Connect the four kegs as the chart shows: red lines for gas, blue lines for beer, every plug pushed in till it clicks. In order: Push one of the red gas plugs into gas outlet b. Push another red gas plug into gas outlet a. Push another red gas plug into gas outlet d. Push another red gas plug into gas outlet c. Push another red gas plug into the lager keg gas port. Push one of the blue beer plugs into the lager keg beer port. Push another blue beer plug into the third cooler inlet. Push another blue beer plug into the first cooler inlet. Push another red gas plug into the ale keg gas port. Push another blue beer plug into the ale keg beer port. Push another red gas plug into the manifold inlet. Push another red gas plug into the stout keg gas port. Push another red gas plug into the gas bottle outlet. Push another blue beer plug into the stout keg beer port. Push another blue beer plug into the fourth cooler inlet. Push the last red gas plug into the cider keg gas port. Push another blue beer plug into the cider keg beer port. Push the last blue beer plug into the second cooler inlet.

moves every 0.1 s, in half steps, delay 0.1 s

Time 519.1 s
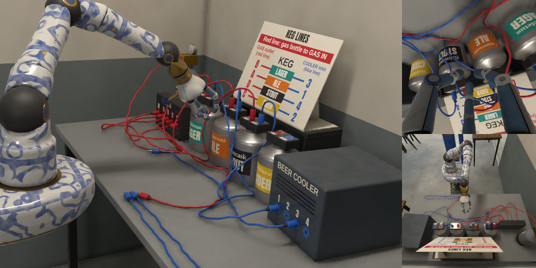C519 R515626658550581530531451582023t500480647i517509647m484510647e413544609

R465548523519538567500
R462552525515540568500
R464556527509542567500
R467564532503542566500
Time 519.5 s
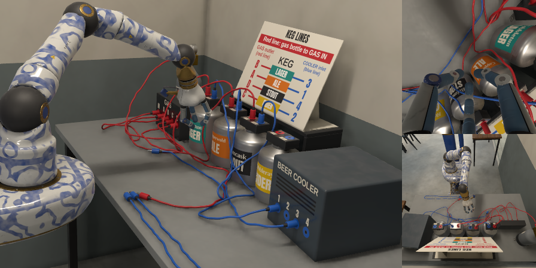C519 R506637664517594531572467561023t500480647i517509647m484510647e424550611

R476574538500540563500
R503570535499528545500
R527560530499514524500
R529542520
